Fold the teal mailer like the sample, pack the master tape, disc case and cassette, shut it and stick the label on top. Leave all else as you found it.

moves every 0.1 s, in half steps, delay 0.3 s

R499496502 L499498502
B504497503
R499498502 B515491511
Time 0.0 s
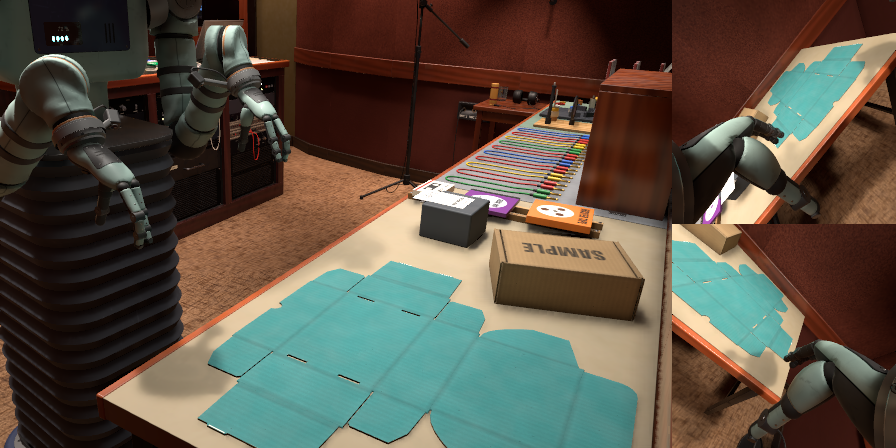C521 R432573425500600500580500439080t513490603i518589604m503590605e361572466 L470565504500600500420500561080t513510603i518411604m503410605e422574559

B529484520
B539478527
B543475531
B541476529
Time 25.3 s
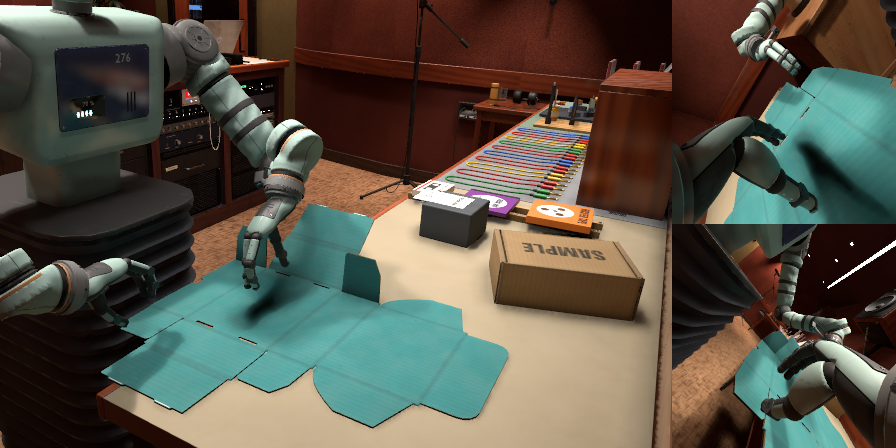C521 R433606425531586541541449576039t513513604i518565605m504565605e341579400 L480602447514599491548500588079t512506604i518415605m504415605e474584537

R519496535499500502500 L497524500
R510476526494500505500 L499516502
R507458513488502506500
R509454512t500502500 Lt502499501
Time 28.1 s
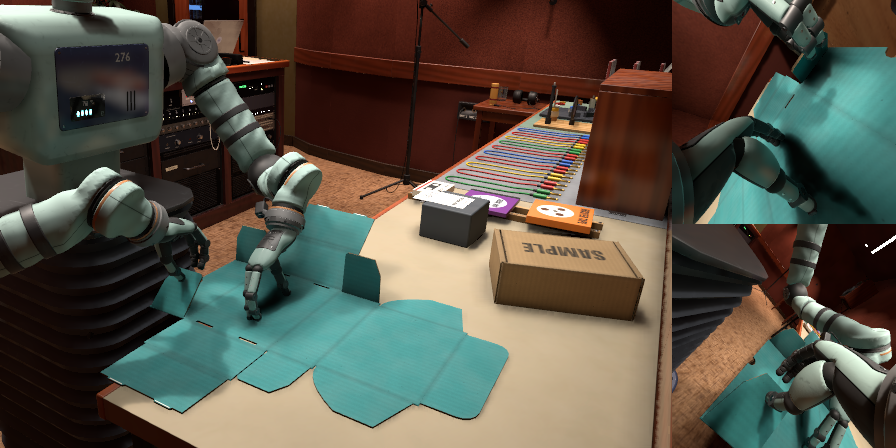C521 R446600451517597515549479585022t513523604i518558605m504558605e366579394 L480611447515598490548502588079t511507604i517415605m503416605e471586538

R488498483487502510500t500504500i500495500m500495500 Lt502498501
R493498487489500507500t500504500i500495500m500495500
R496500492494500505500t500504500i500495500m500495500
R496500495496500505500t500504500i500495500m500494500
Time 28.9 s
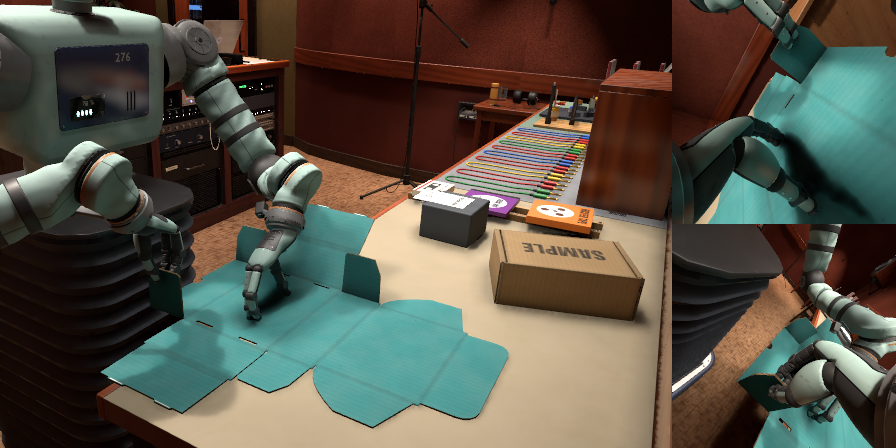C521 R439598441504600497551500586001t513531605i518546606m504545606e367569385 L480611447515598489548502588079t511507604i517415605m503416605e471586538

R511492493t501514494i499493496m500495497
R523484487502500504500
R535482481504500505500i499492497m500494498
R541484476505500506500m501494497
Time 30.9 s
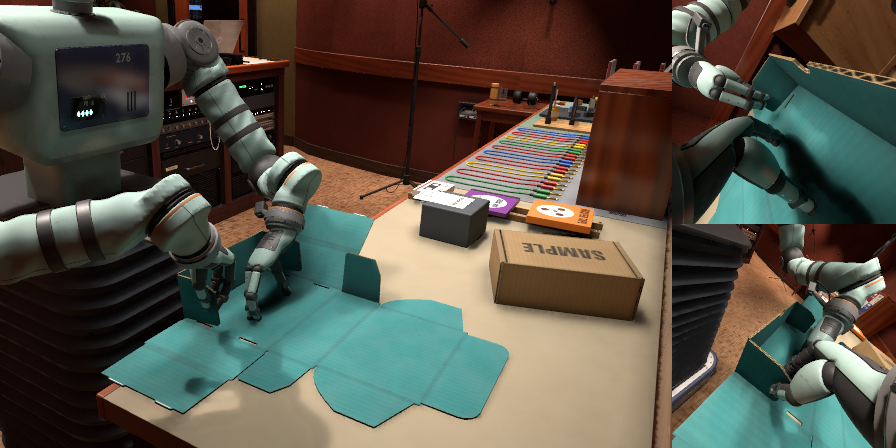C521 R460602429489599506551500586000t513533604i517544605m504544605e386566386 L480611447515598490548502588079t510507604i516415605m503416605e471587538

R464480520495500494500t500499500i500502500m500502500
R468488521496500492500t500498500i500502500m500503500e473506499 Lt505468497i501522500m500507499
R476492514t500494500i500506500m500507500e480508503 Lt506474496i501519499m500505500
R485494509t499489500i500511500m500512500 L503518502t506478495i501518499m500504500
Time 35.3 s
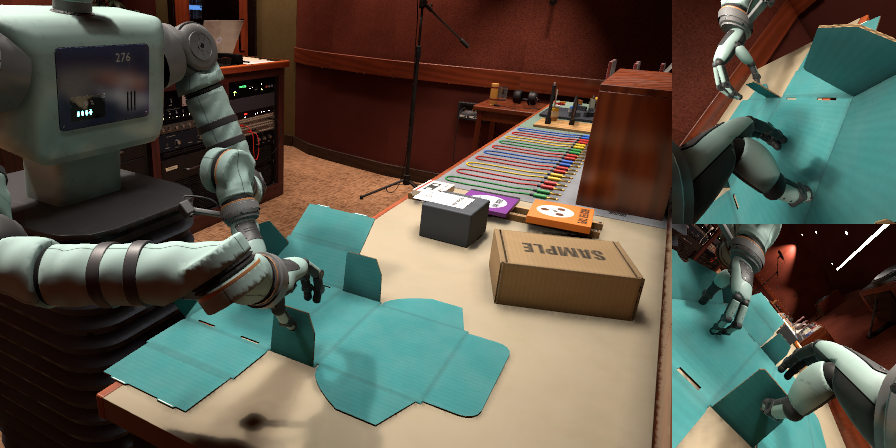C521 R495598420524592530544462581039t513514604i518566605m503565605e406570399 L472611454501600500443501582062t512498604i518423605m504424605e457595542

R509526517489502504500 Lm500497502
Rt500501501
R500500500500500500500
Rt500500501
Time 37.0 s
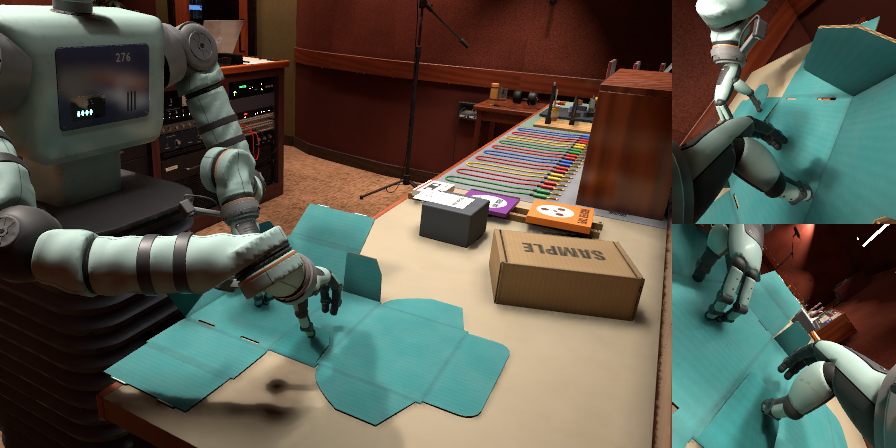C521 R500606427519596519547475584037t512514605i518564605m503564605e411569403 L472611454501600500443501582061t512497605i518424605m503424605e457595542

R481476465487502507500t500505500i500495500m500495500
R480484464484500508500t500505500i500495500m500495500
R482490471483500509500t500505500i500495500m500494500 Lt505502500
R486494476481502511500t500505500i500495500m500494500
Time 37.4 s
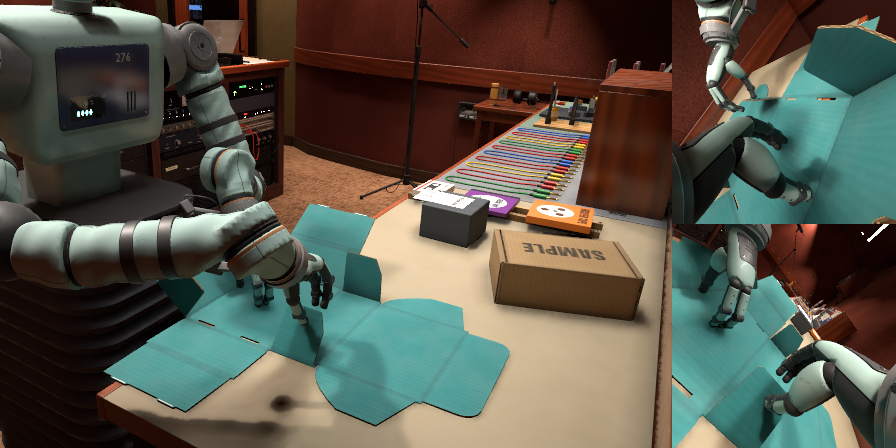C521 R496599420516598512549481585024t512520605i518558605m503557605e408566397 L471611454501600499443501582061t512498604i518424605m503424605e457595542

R491498483484502508500t500506500i500495500m500494500
R493500487489502504500t500506500i500495500m500494500
R496500492495500504500t500506500i500495500m500494500 Lt505502501
R496498495495500504500t500506500i500495500m500494500 Lm500495501
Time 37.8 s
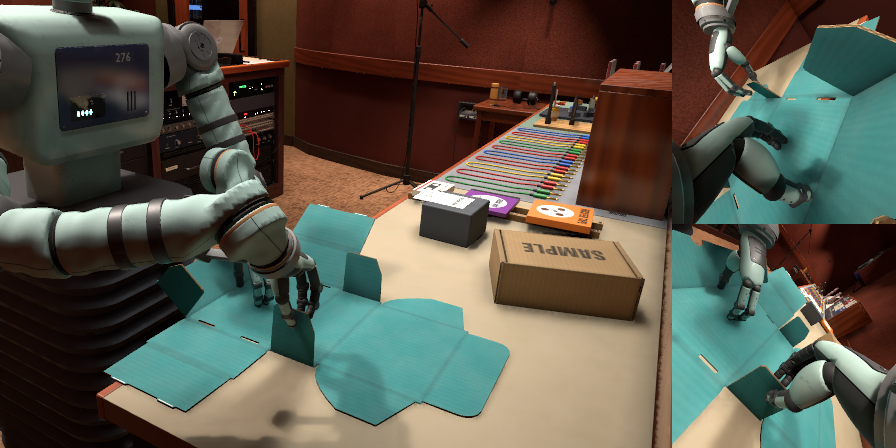C521 R492598414509600499550496586012t512526605i518552605m503550606e407562393 L471611454501600499443502582061t512498604i518424605m503424605e457595543

R497498498t500506500i500495500m500495500
R497498498t500502499i500494499m500499499 Lm500494501
R498498496t501509497i499495498m500496498 Lt505502500
R498498499t502517493i499492496m501493496
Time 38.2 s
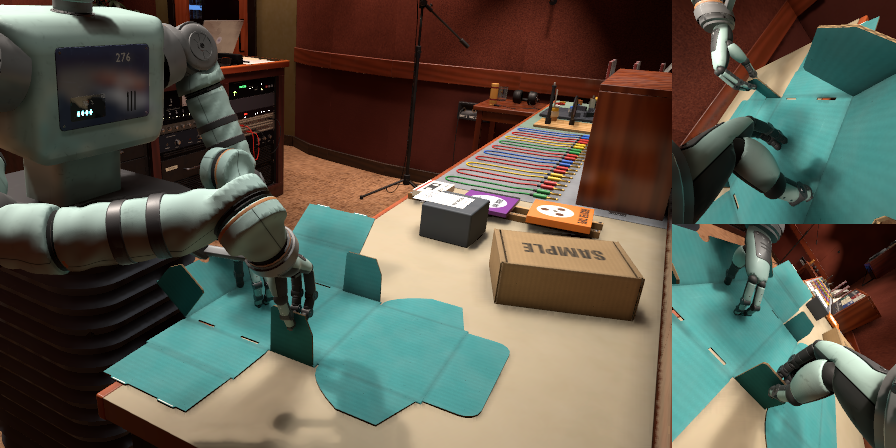C521 R491598413507600495551500586001t512532605i518546606m503545606e407561392 L472611454501600500443501582061t513498605i518424605m504424605e457595542

R492494504t503523489i499489494m501492495
R485488509t503522490 Lm499494501
R479486514500500497500i499488494m500491495
R475486516498500493500m500491496
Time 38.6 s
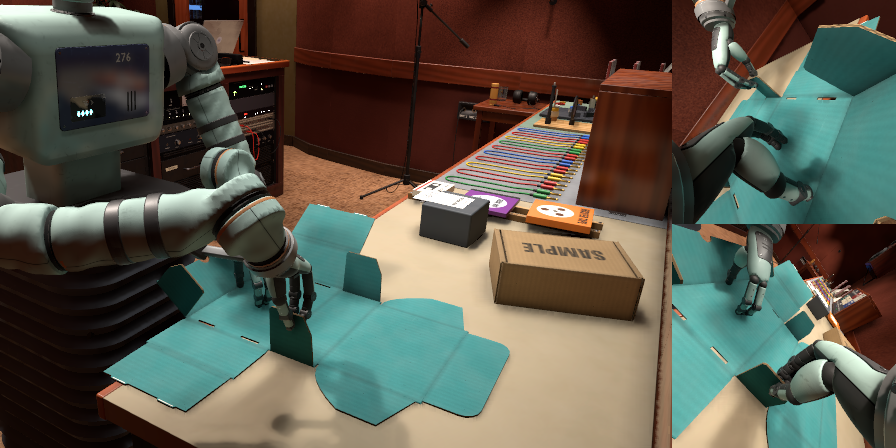C521 R490598413507600495551500586000t512534604i518544605m504544605e406561392 L472611454501600499443501582061t513498605i518424605m504424605e457595542

R469488517495500491500
R467492520493500489500 Li500499500m499493502
R467496520493500489500
R468498521494498488500
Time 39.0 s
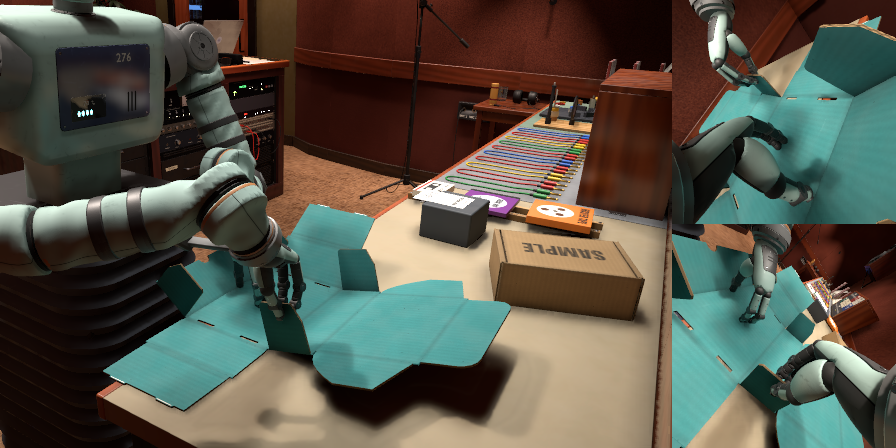C521 R486596415512599493551500586000t512534604i518544605m503544605e400562389 L471611454502600499443502582061t513498605i518424605m504424605e457595543

R468502521494498488500 Lt504498500m498493502
R468508521493500487500 Lt504496501
R468512521493500487500 Lt503494501
R471518521493500487500 Lt503494501
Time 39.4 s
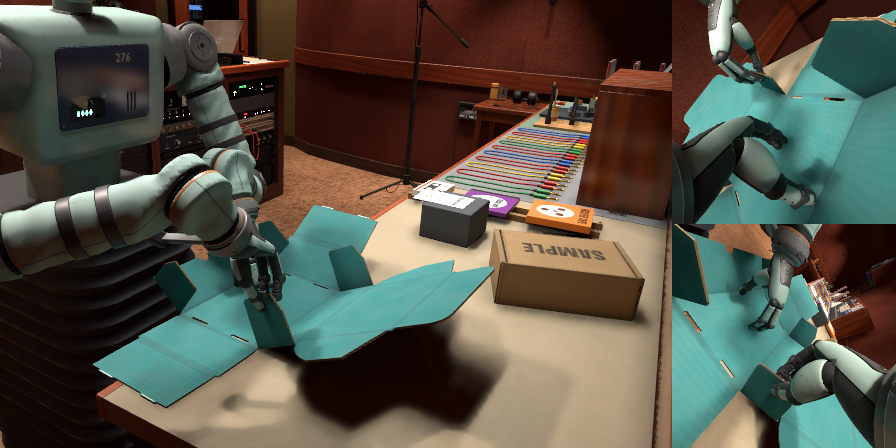C521 R479596419522597487550500586000t512534604i518544605m503543605e391566387 L471611454502600499443502582067t514503604i518423605m504423605e457595543

R475526516493500487500 Lt503493500
R477530513493500489500 Lt502493500m498495501
R483534509495500491500 Lm498496501
R491534505495500491500 Lt501494501
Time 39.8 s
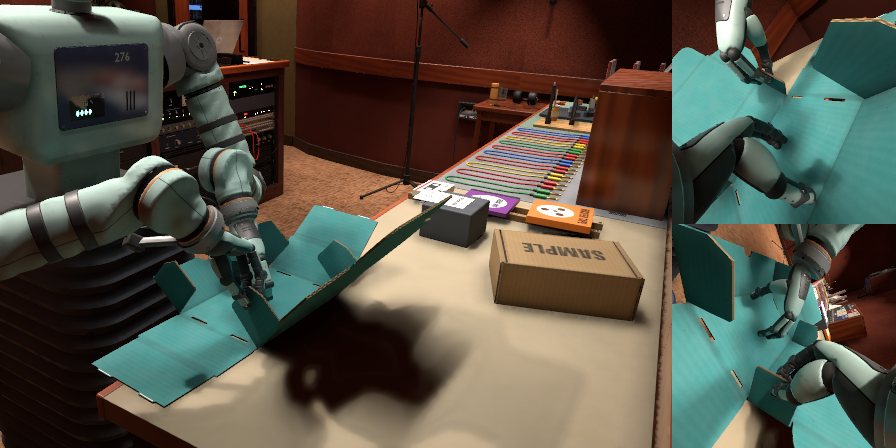C521 R474597422532593481551500586000t511534604i518545605m503543605e384569388 L471611454502600499443502582066t514501604i518423605m504422606e457595543

R497530500495500494500 Lt501494501m498498501
R501524496497498498500
R505520494 Lm499500501
Lt500495500m499500500
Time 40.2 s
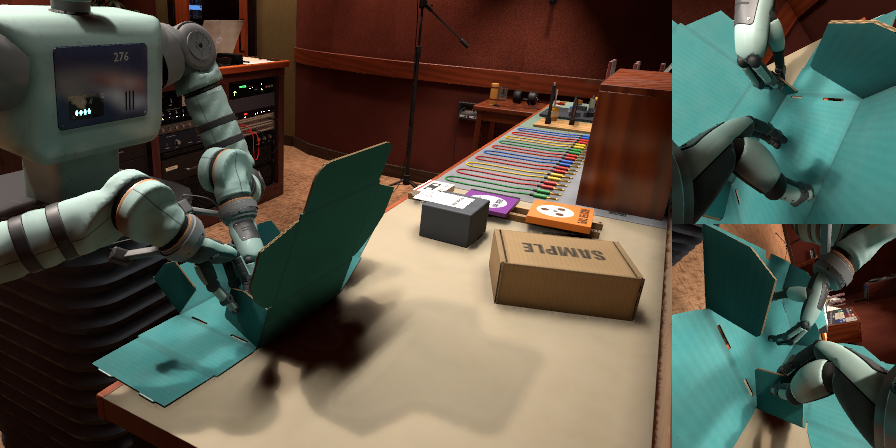C521 R470601425540588477551500586000t512535604i518545605m503543605e376576391 L471611455502600499443502582063t514498604i518423605m503420606e457595543

Lm499501500
hold
R509512492499502502500 Lm500502501
R506514492499504502500 Lm500503501
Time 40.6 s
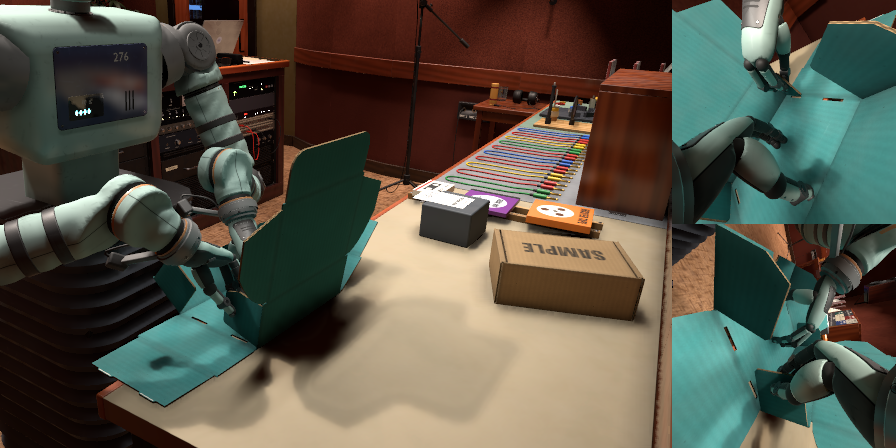C521 R469602425541588477550500587000t513535604i518545605m503543605e375576391 L471611455501600499443501582063t514498604i518423605m503420605e457595542

R502518494498506499500 Lt499495501
R501518496498508499500 Lm500504501
R501518496498508499500
R498518496498506499500 Lt498494501m500505501
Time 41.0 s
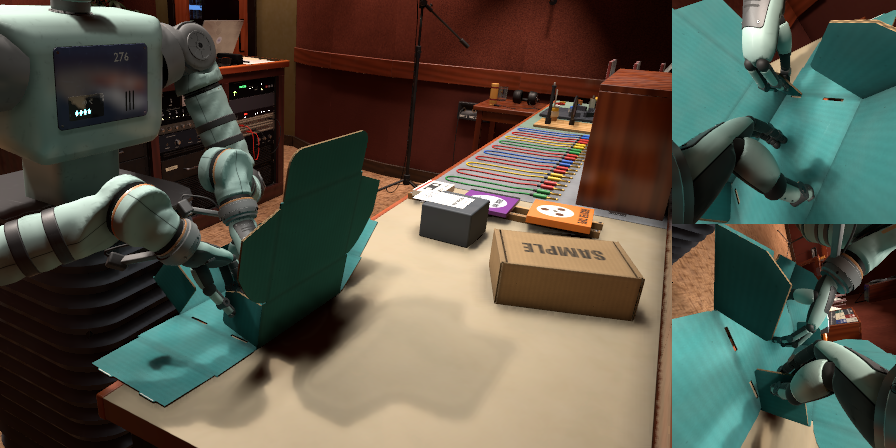C521 R469603426541588475552500585000t513535604i518545605m503544605e374577392 L471611455501600499443501582064t514498604i518423605m503421605e457595542

R498516496498506499500
hold
Lt497493500m500505501
hold
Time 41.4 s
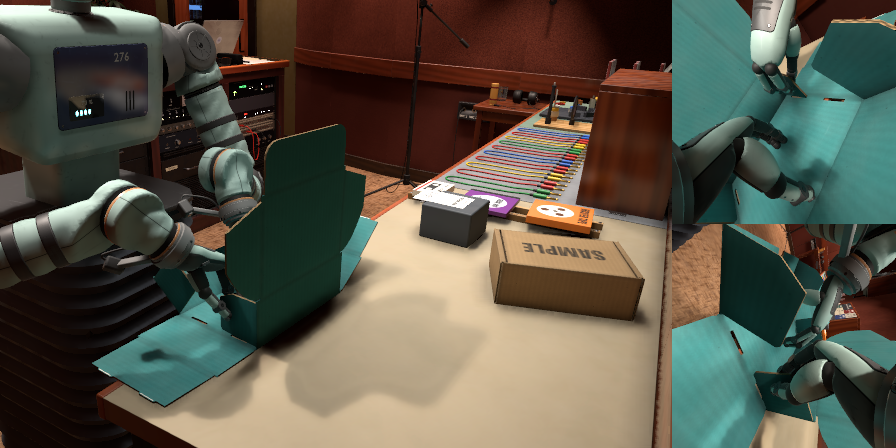C521 R467605426542586472556500583000t513535604i518545605m503544605e371579394 L471611454501600499443501582064t514499605i518423605m503422605e457595542

Lt497492500m500506501
Rt504524488i498485493m502490495 L504512501
Rt505528485i498482491m502488494 L504492501t496491500e510496500
Rt505529483i497481490m501487493 L502468504500504500500e521490496
L493440512497516498500t500501500m500501500e526488502
L483428522494530495500t502505500m500497499
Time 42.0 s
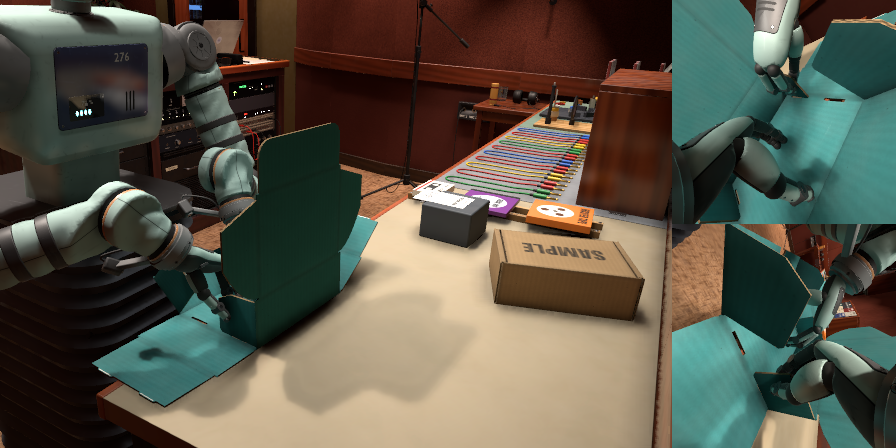C521 R467605426542586472556499583000t513535604i519545605m504544605e371580394 L471610454501600500442501582057t512494605i518423605m503425606e458595542

L474440530492544494500t502506500
L468460538491554493500
L465468542489560491500m500499500
L467468543489560491500
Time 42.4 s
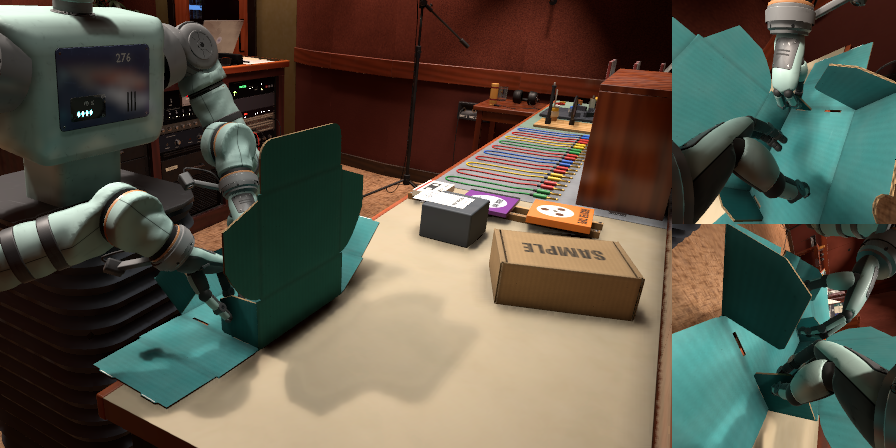C521 R468605425542586472556500583000t512535604i518544605m501544605e371579394 L468597458504600495461506592059t512496605i518423605m503425605e464592545

L468468541488560493500
L465472539488560493500
L454486530488560493500e510484543
L441504520488560496500e496498528
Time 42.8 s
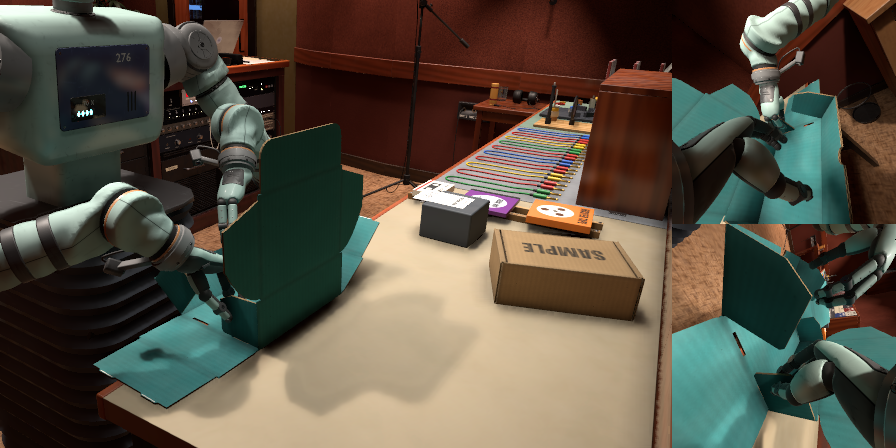C521 R468605426542586472556500583000t512535604i518544605m501544605e371579394 L462591466507599485499515599061t512497605i518423605m503424605e469589556

L426530504490556497500e480514510
L419554488491548498500e464528495
R500506497 L432566477492530497500e461528492
L455570473494512495500
